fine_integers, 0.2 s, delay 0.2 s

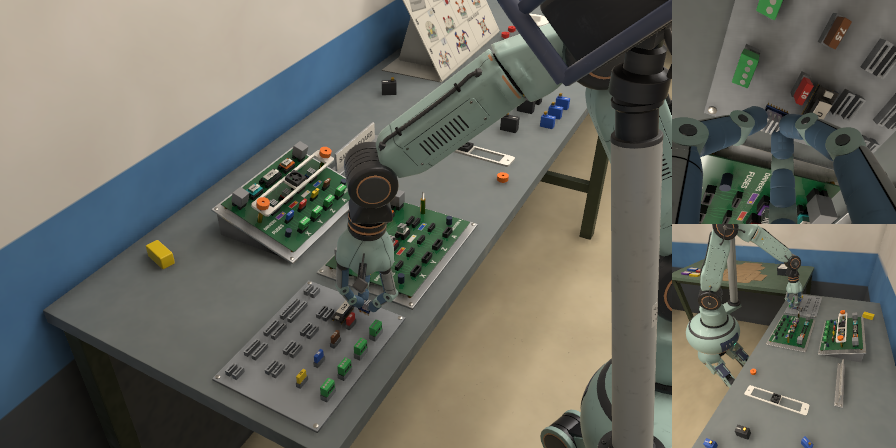R 323 312 42, 10 2 -99, 97 22 10, 7, tips 0 -23 146, 5 1 147, -5 2 147. Base. Camera -335 869 820, 64 -50 -59, -64 -76 -6
32270,31249,4196,19229,24042,1228,657,0,-2266,14593,535,145,14671,-541,164,14714,0,0,0

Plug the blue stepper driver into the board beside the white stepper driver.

32912,29736,6001,20424,23155,1170,1106,0,-1140,14137,-1335,-702,13405,1298,-731,13467,-4,-14,0
